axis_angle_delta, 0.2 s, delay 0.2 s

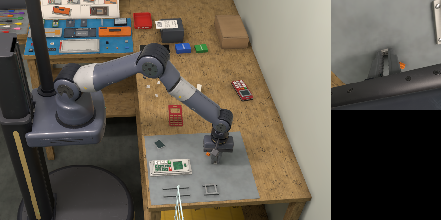R 604 -213 17, 0 0 -100, -99 11 0, 12. Base. Camera 223 -1339 1410, 11 71 -70, 99 -11 4

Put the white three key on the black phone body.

position: -0.4 0.0 1.1; rotation: 0.01 0.06 1.00 1.7; gripper: 1.0
base: 0.0 0.0 0.0
